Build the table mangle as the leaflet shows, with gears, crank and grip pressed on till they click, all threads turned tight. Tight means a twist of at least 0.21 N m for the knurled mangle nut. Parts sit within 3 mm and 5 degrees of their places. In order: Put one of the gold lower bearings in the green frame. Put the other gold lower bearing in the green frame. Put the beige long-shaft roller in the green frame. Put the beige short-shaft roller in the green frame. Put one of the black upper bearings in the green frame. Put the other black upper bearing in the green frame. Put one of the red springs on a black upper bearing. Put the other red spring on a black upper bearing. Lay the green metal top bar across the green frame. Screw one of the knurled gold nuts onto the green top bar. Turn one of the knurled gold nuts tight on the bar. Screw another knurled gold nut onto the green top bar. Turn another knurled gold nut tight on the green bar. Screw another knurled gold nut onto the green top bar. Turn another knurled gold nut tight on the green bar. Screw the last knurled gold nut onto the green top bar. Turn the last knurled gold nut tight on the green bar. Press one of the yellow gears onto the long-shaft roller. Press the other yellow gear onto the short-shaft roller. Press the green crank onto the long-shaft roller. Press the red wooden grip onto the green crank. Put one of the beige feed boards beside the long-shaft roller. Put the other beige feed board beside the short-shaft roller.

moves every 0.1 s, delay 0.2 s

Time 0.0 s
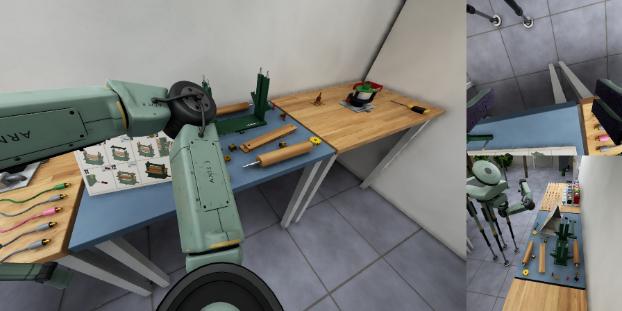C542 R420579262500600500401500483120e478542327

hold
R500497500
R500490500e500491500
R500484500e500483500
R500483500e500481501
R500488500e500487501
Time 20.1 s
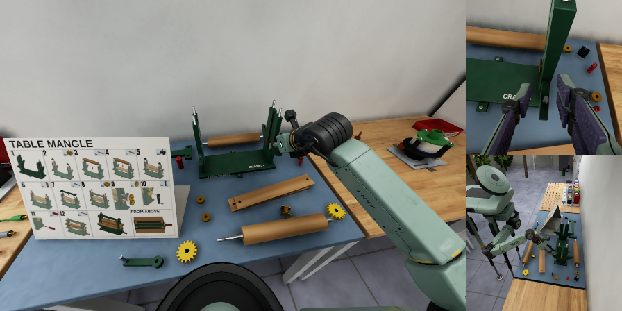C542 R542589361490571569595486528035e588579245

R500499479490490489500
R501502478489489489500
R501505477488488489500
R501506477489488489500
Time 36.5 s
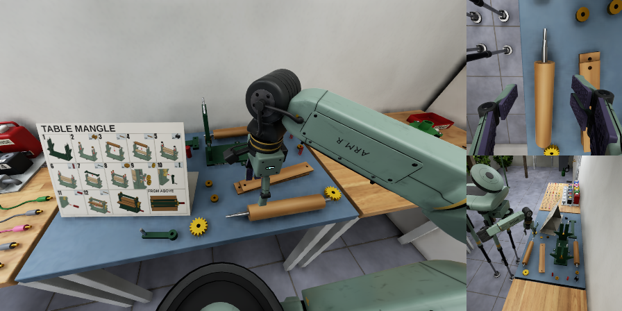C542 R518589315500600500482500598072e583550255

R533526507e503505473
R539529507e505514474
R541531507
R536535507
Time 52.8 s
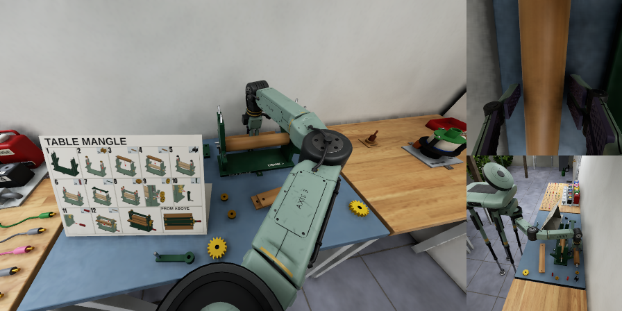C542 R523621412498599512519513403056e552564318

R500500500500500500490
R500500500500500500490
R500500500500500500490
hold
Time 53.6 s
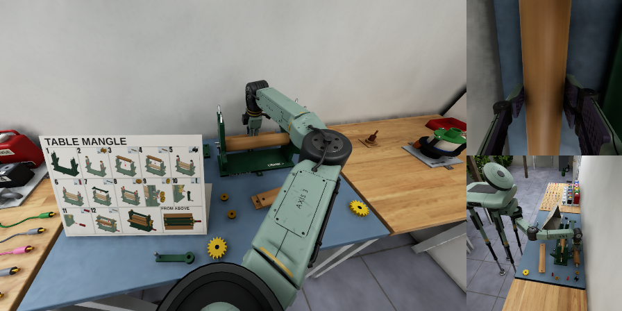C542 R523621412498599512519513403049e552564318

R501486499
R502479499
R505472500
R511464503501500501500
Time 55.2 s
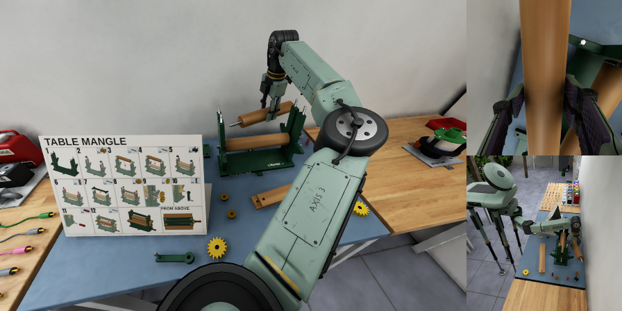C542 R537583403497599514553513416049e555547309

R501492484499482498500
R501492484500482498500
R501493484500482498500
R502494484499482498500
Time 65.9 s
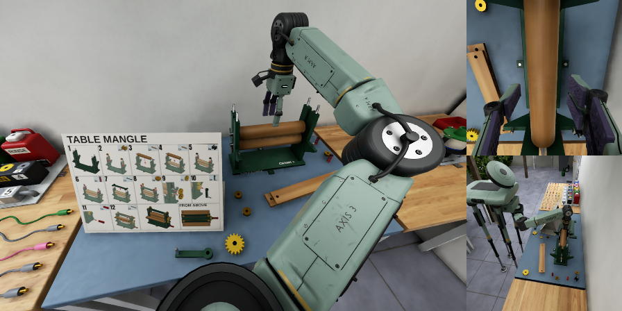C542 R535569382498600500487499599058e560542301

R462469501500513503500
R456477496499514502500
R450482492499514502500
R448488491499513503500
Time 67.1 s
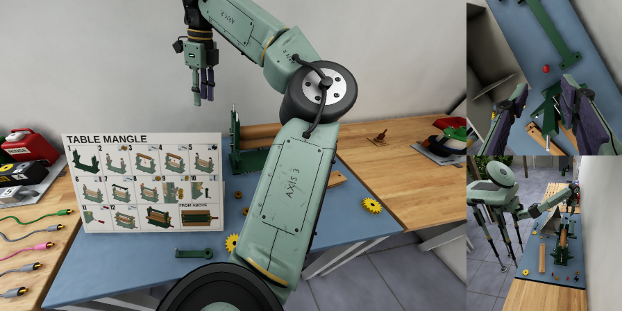C542 R471556378491600496547508588044e530531317

R448515495496514498500
R449517493495513497500
R449520492495514496500
R450521492495514495500
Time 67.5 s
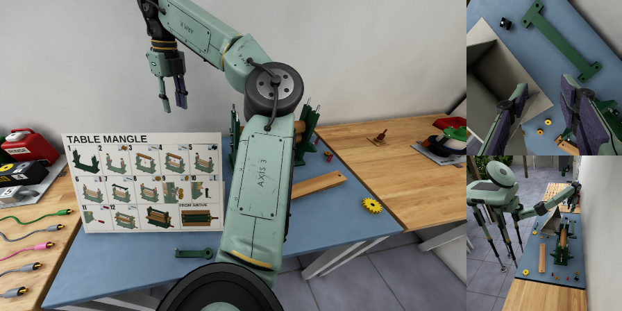C542 R448562376494599491565511575044e513533324

R451521491495513495500
R451521490496513495500
R452522490496514494500
R454520491496513493500
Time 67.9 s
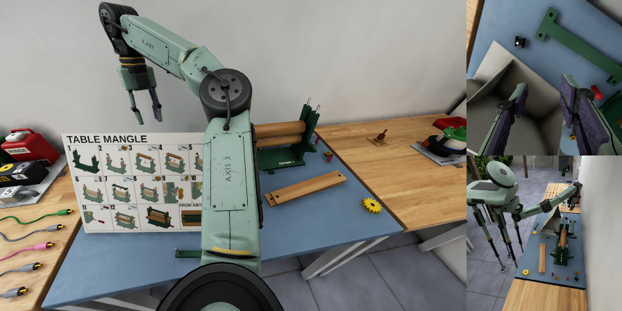C542 R426572372500599483580510559044e493538327

R457519491496511494500
R468514493497509496500e460510494
R481509496498506497500e473505493
R492503499e488502496
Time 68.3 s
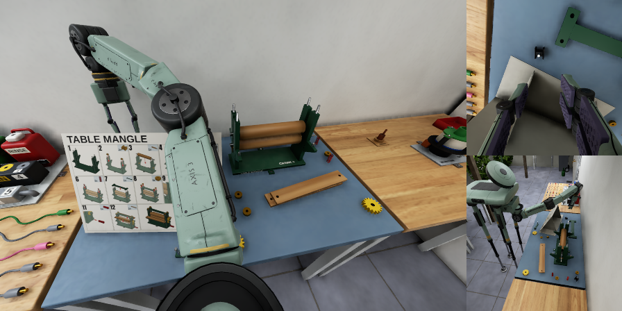C542 R408580368505597476590506544044e472544326

Re497501499
hold
hold
hold
hold
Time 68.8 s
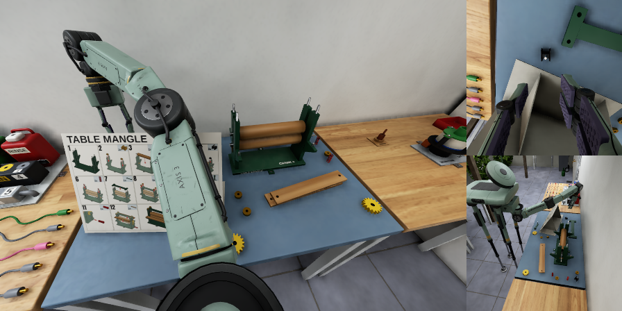C542 R406581368506597476591505542044e468544325

hold
R500500501
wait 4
Re499493496
Re498488494
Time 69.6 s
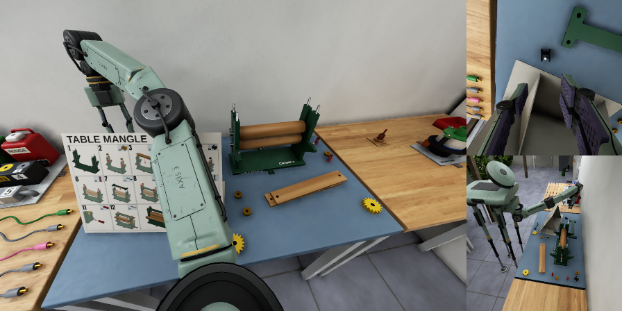C542 R406581368506597476591505542044e468544325

Re498488493
Re498489493
Re497490493
Re496491493
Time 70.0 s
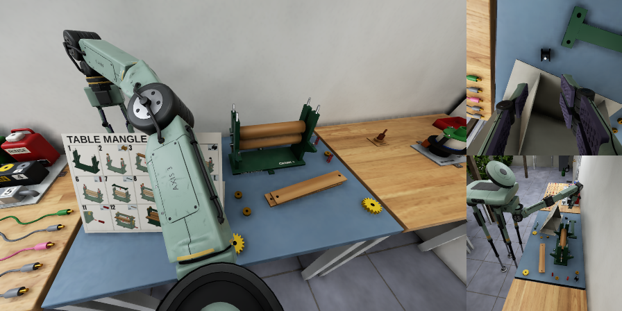C542 R406581368506597476591505542044e467539322

Re495491493
Re495492493
hold
hold
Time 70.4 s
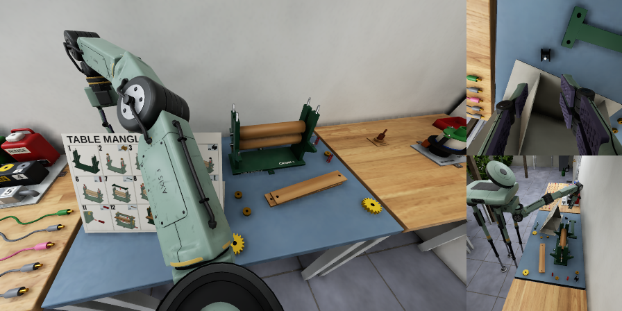C542 R406581368506597476591505542044e465536319

hold
R501512500
R501527500e512506509
R500541501e517515516
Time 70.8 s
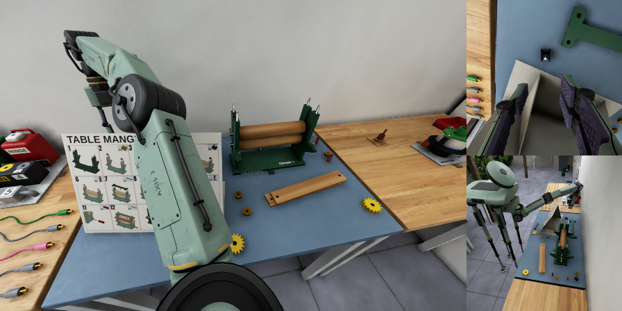C542 R406582368506597476591505542044e465535319

R500549501500501500500e518522519
R500542500e514520516
R500531500
R499517500
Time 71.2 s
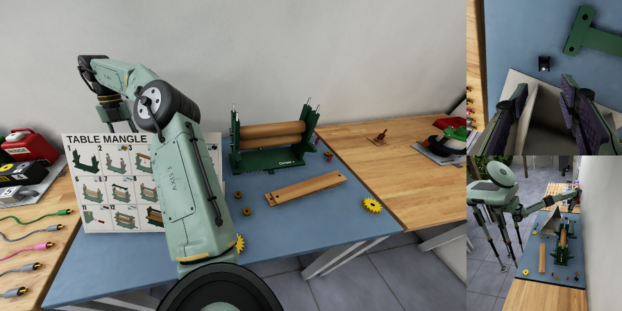C542 R406600368506597475591505541044e472543326

R500505500
hold
hold
hold
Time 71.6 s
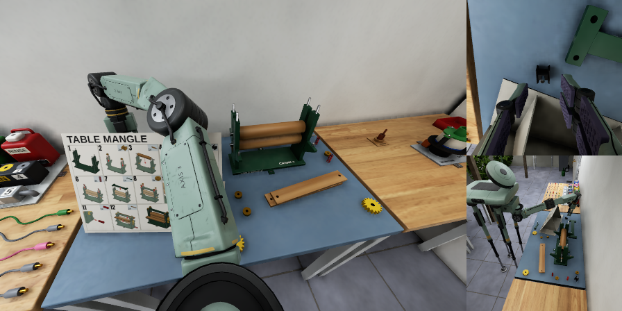C542 R406606368506597476591505541044e473545327

Re497495497
Re493489493
Re491487491
Re491488491
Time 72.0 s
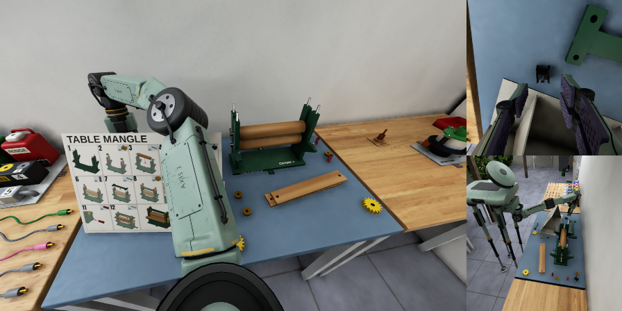C542 R406606368506597476591505541044e472542326

Re490489491
Re490490491
Re490491491
hold
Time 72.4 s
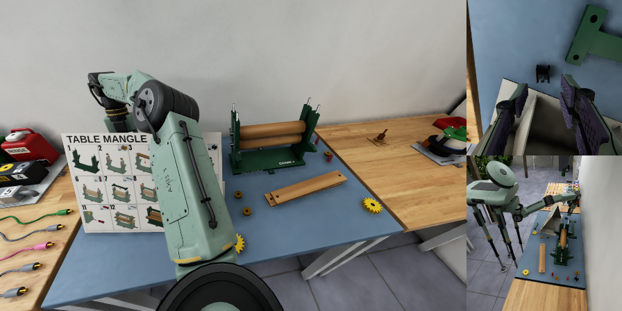C542 R406606368506597476591505541044e468537322

hold
hold
R501502499502499500500e508497502
R501503497505497501500e518495505
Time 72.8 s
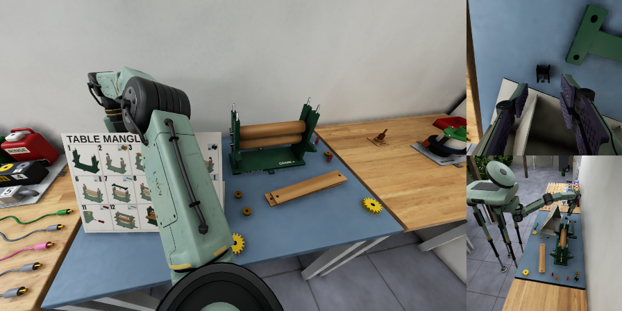C542 R406606368506597476591505541044e466536320

R501503494509497503500e532494508
R501504492513498504500e539494508
R500510492513499504500e534494505
R500518493511499503500e523498504
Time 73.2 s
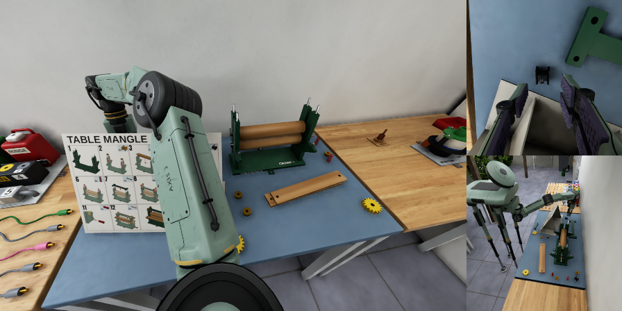C542 R406608366504599486589503545044e479534323

R500525495507500502500e516509509
R500527498e510520513
R500520500e507519511
R500511500500500500460e504513507
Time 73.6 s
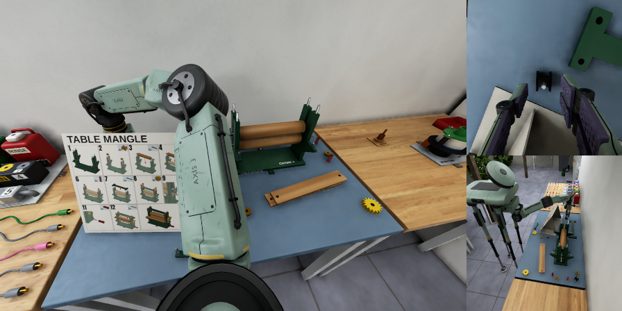C542 R406616364500600500589500546044e486537327

R500504499500501500460e503507504
R501502500500502500460e503505503
R501500500500501500462
hold
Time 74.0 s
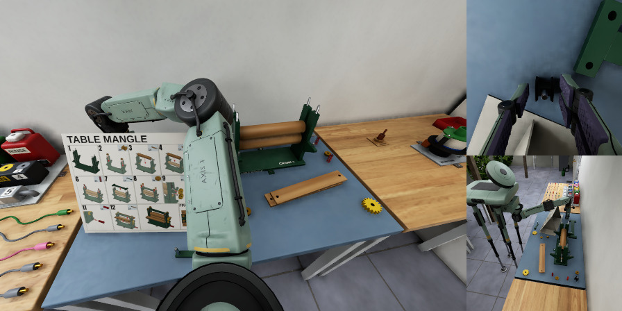C542 R406620364500600500590500545035e488542329

R499500500
hold
hold
hold
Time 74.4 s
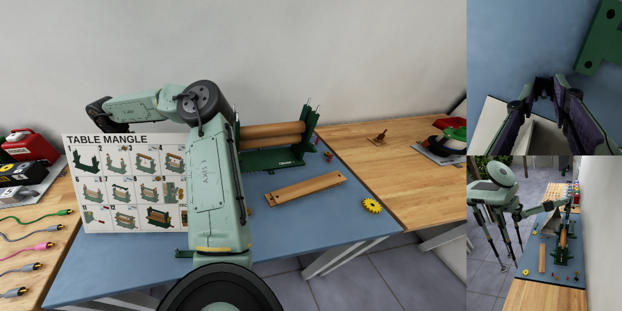C542 R406621364500600500590500544025e488542329

hold
Re497492495
Re492483490
Re490480488
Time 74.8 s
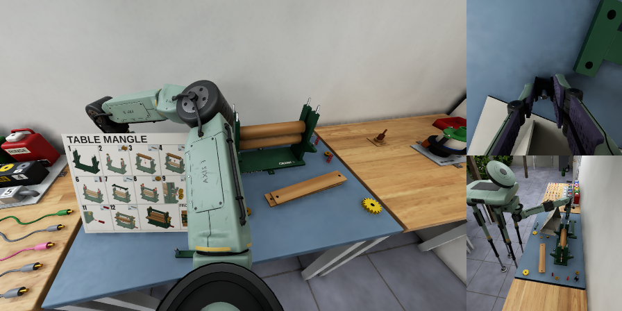C542 R406621364500600500590500544024e487541328

Re491483489
hold
hold
hold
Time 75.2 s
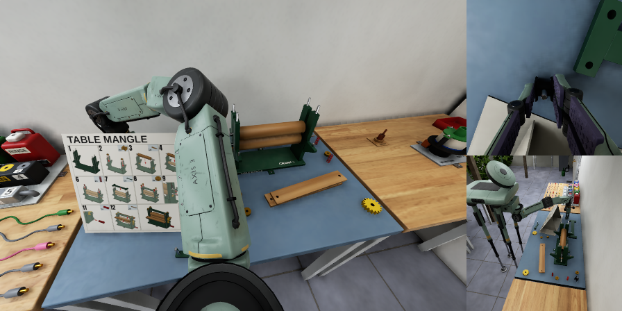C542 R406621364500600500590500544024e483534324

R501497500
R502494500500501500500
R503488500e508501502
R507483501e515503504
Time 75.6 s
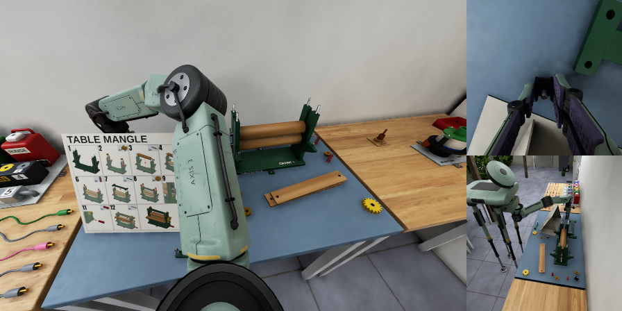C542 R407619364500600500590500544024e484533324

R518476503e526503505
R528470504500501501500e536504505
R536466506499502501500e542505504
R540466506499503500500e541508503
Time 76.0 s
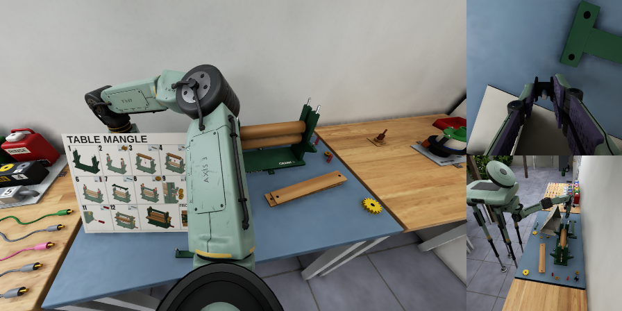C542 R414609365499600501590500543024e495534326

R541465506499504500500e540510502
R541465507499504500500e537513502
R541464507499503500500e533516502
R543464507500503500500e530510498
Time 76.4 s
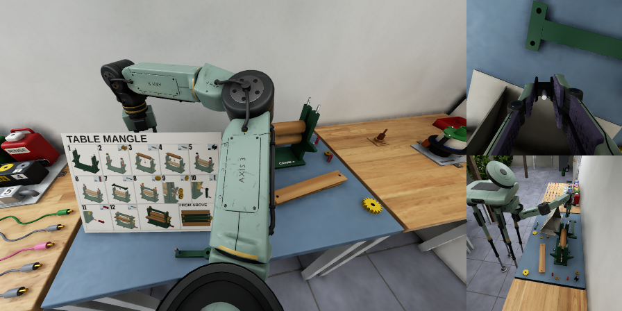C542 R432593367498600500592502538024e513538326

R542466506500504499500e524497492
R541465506499504499500
R542465506499504499500
R544468506500503499500
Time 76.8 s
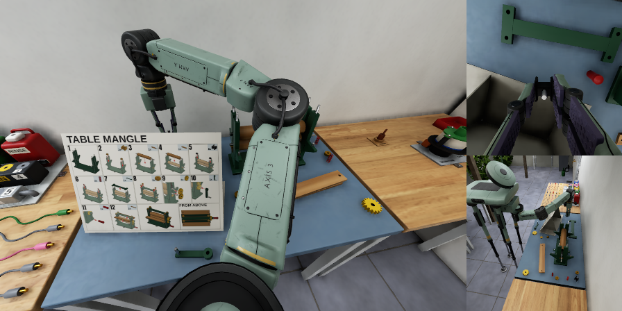C542 R450577370498600500594502533024e526538323

R547472505500503499500
R548477504499504500500
R550479504500504500500
R551479503500504499500
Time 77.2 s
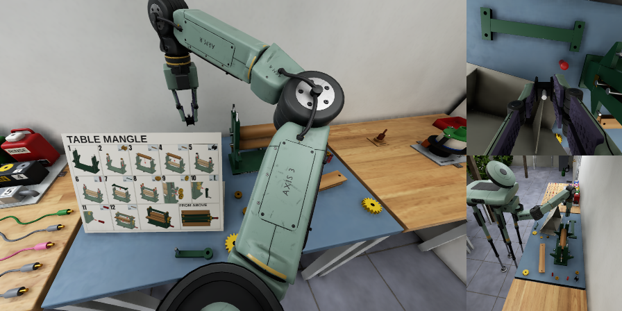C542 R471565372498600500596502528024e536534316

R549476501500504498500
R546476500500503499500
R541488501500503499500
R534502502499503499500
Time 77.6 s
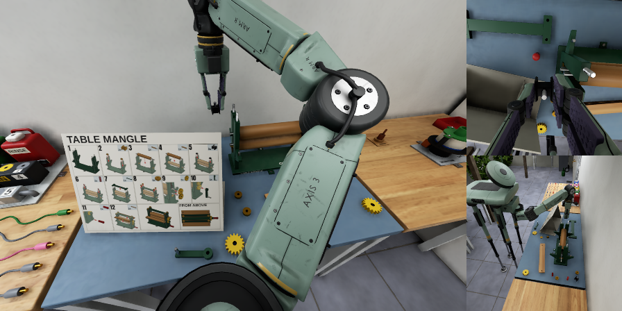C542 R493554373499600501597501522024e544531308

R523511503500503499500
R513514503500502499500
R505509502
hold
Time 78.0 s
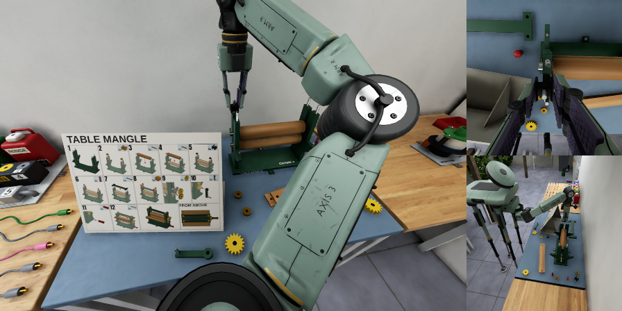C542 R504557374500600500598500518024e550533305

hold
hold
R499503501
R499507501
R499511501
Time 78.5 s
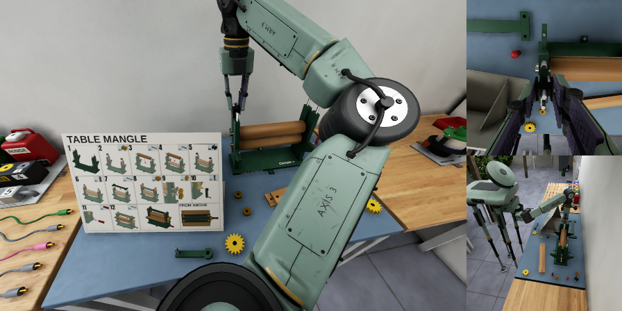C542 R504559374500600500598500518024e550533305

R500514501501500500500
R500521500
R500526500
R500528500
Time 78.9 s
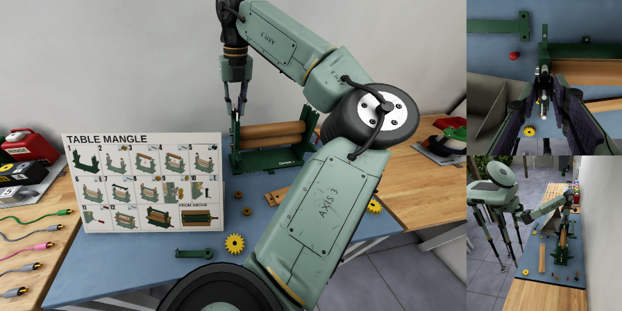C542 R504565374500600501598500518024e553536305

R500525500
R500518500
R500509500
R500503500
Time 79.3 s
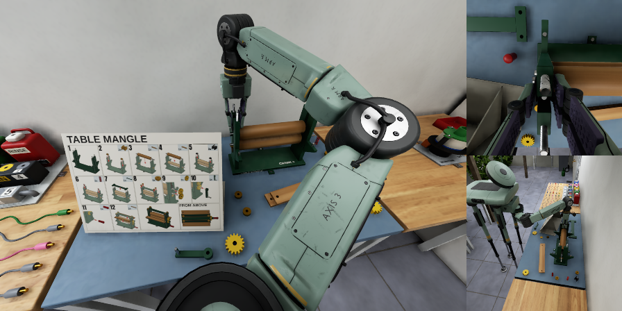C542 R503576374500600501598500518024e556541305

hold
hold
R500500500500499500515
hold
hold
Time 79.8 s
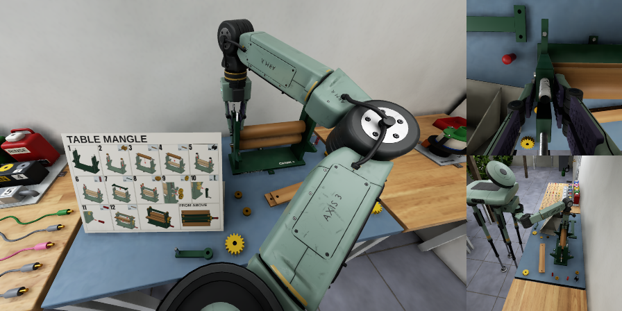C542 R504577374500600501598500518025e556541305

hold
hold
hold
hold
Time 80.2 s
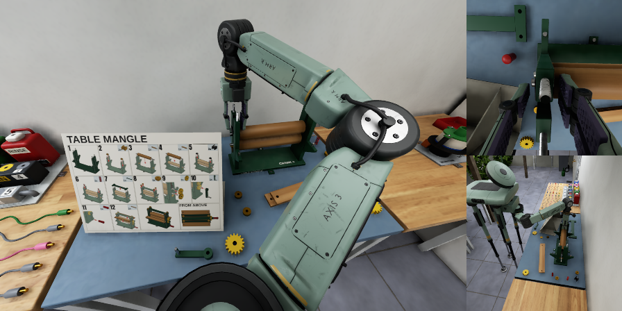C542 R504577374500600501598500519040e556541305

hold
R500495500
R500488500
R499477500
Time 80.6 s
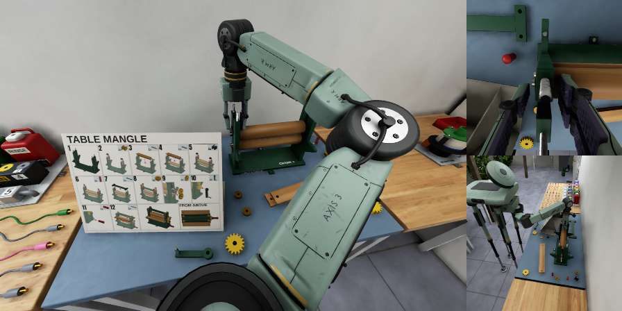C542 R504577374500600501598500519040e556541305

R500467500
R502462502500499500500
R505462505501497500505
R510470511502493501500
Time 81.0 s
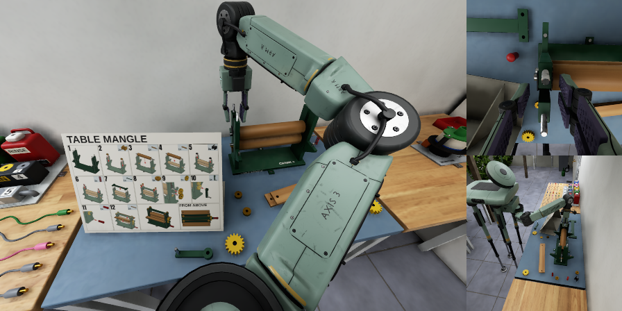C542 R504565374500600501598500519040e552535305

R515479518503490503500
R519487525503486503500
R522493530504483503500
R522500531504482502500
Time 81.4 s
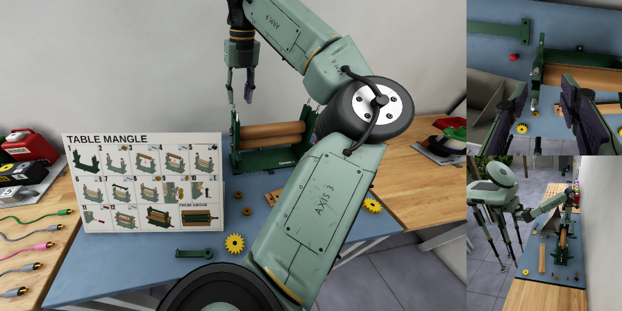C542 R509553381496600504595502531045e547533308

R523505529504482501500
R522514525503481501500
R520523522502481500500
R518530519501482499500
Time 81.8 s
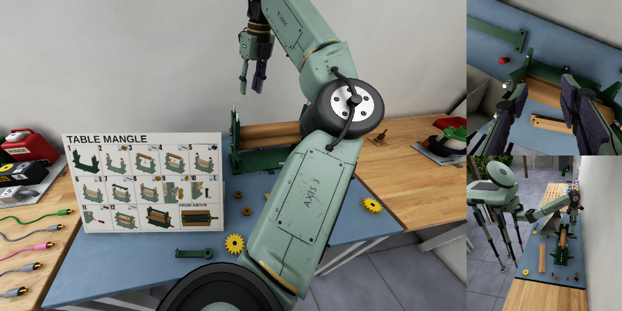C542 R519553393491599507583503556045e543537313

R516533516500482498500
R515532514500483498500
R512527512500486499500
R508518508499491499500
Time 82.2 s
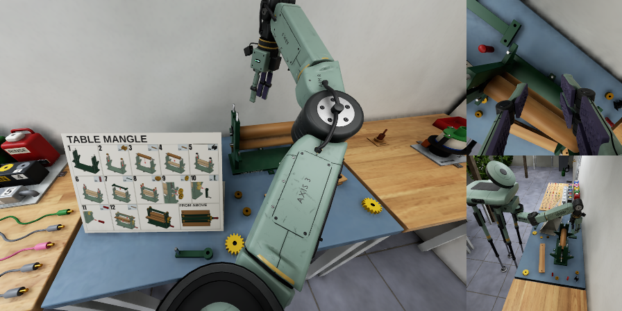C542 R527566401490599505564503577045e543544317

R505510504499495499500
R503505502
hold
hold
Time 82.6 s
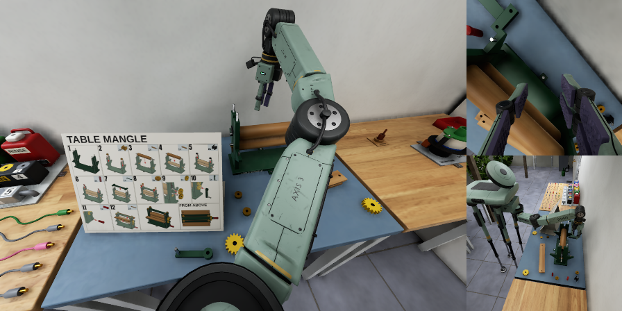C542 R530573404491600502553503584045e542547319

hold
B500498500
B500494500
B500489500
